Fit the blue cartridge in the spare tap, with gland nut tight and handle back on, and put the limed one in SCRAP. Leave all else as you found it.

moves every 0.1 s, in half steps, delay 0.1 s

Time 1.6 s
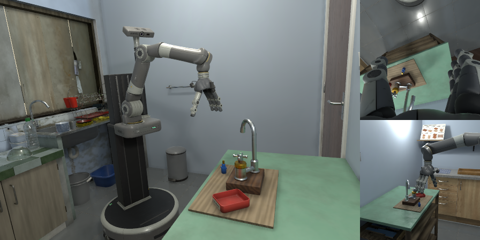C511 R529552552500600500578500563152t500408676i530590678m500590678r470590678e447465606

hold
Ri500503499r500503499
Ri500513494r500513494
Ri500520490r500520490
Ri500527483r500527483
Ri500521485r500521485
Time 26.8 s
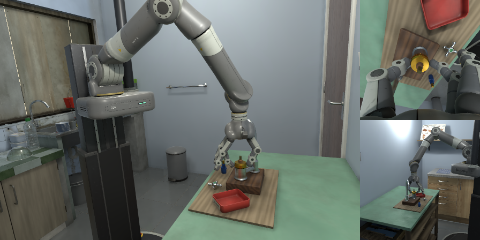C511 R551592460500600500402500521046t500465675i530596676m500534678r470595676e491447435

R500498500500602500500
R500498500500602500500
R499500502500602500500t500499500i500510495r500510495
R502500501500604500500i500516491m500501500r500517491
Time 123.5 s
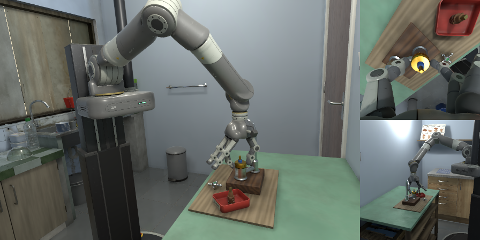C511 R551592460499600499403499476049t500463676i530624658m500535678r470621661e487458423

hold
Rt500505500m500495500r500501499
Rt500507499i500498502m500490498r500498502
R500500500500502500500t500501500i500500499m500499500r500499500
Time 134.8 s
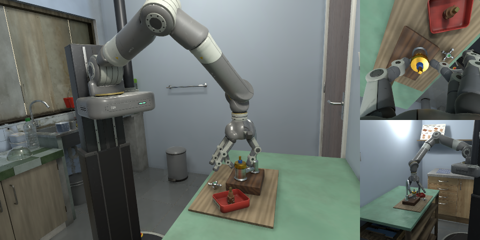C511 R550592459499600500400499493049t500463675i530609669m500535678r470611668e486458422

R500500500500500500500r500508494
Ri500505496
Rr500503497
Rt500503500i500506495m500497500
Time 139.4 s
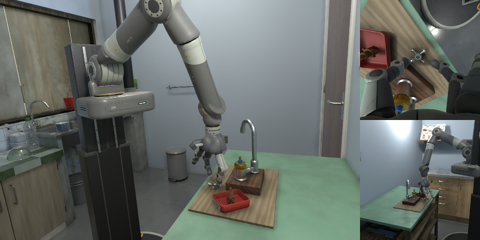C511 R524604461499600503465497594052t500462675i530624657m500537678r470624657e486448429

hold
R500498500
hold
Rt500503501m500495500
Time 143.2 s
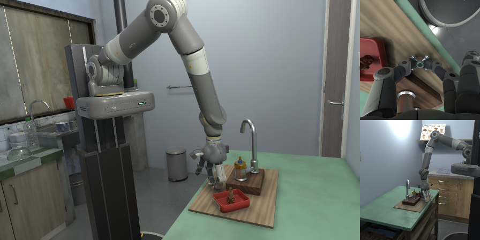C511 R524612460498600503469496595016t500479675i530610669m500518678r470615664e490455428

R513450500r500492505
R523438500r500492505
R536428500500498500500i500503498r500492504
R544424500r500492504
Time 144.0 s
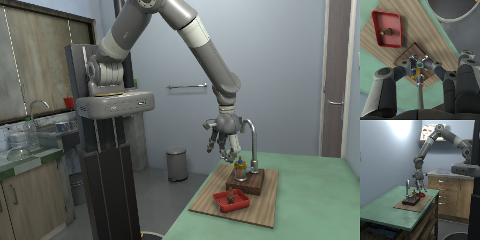C511 R540582460499600503467497594016t500479675i530602674m500518678r470598675e481440429

R551462497e506502505
R544486500500498500500e515510507
R526508500e516516503
R508520499e511514499
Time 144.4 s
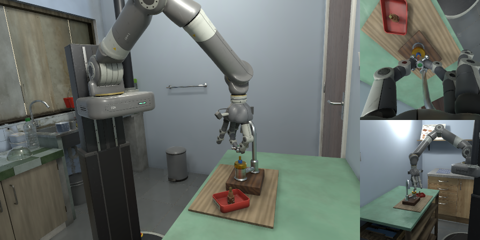C511 R550575460499600503466497594016t500479675i530602674m500518678r470596676e481441429

R500516500501500498500e506508499
hold
hold
hold
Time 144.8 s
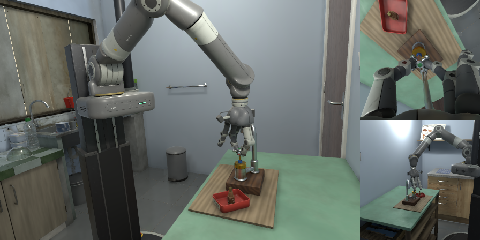C511 R550578460499600504466496594016t500479675i530602674m500518678r470596676e483443429

hold
R498504499500502500500
R497508497500506500500
R498510499
R500510500
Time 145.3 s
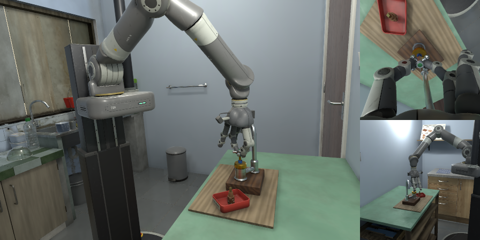C511 R550579459499600504468496595016t500479675i530602674m500518678r470596676e483443429

R500510500
R500512500
R498512499
R498510499
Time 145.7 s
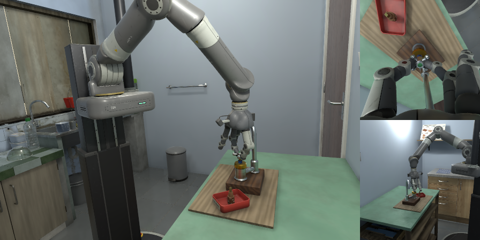C511 R550582459499600504468496595016t500479675i530602674m500518678r470596676e484445429

R500510500
R500510500
hold
hold
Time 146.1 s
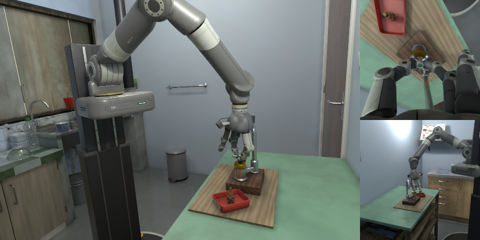C511 R550584459499600504468496595016t500479675i530602674m500518678r470596676e485446429

R498504499
hold
R500500500
hold
hold
hold
R500500500
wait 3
Rt500513495i500506497m500480492r500499500
R500502500t500506498i500503498m500490497
Rt500499500i500499500m500500501r500501500
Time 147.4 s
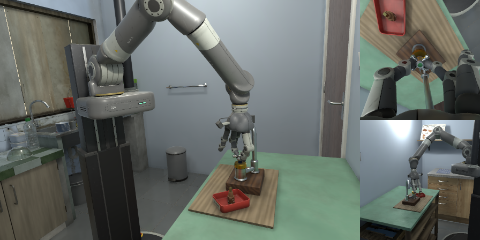C511 R550584459499600504468496595016t500479675i530603674m500518678r470595676e485446429

R498502499t500498500i500496503m500501500r500501500
R498500499t500497500i500499501m500502500
R500482500t500496500m500503499
R497460500t500491500i500507495m500509499r500509495
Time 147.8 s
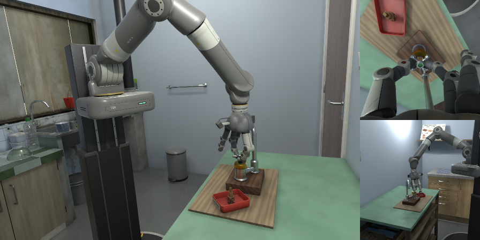C511 R550584459499600504468496595021t500477675i530602674m500521678r470596676e485446429

R483444496t500483500i500514490m500517500r500516491
R465436490499500502500t500484500i500511492m500517500r500520487
R444436483497500500500i500517487r500516489
R430438482r500513490
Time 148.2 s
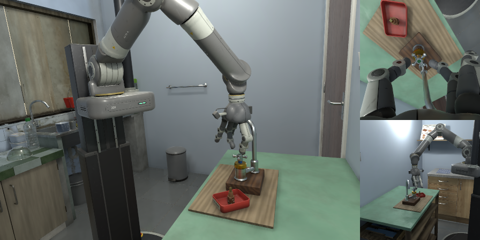C511 R546572458499600503468497595049t500463676i530609669m500535678r470610668e478437429

R422442478497500500500i500509493m500502500r500509493
R424446477i500505496
R431454480499500502500i500505496r500502498
R439460484i500505496
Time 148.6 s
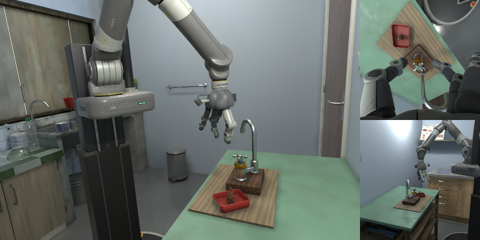C511 R530559453500600501468499595059t500458676i530620661m500540678r470624658e461422431

R450470485499500502500e447470509
R463478488r500501499
R481490495
R496498499
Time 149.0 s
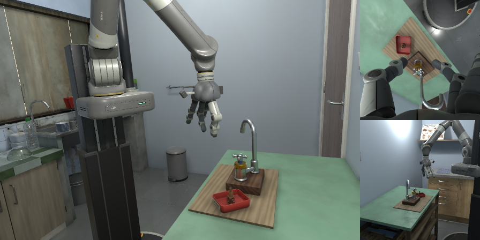C511 R518552450500600500468500595059t500457676i530624657m500540678r470624657e449414434

R500500500
hold
hold
hold
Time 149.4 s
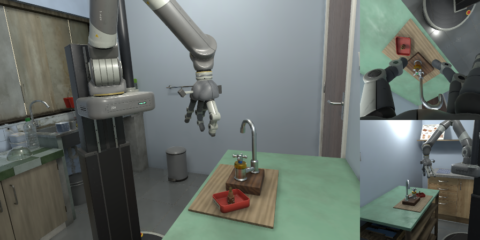C511 R518552450500600500468500595059t500457676i530625657m500540678r470624657e449414434

hold
hold
hold
hold
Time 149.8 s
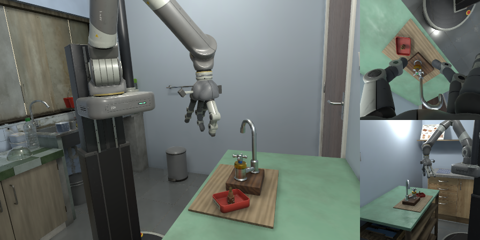C511 R518552450500600500468500595059t500457676i530625657m500540678r470624657e449414434

hold
hold
hold
hold
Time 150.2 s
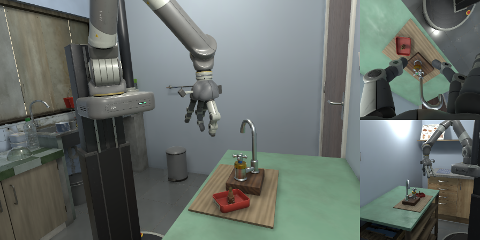C511 R518552450500600500468500595059t500457676i530625657m500540678r470624657e449414434

done
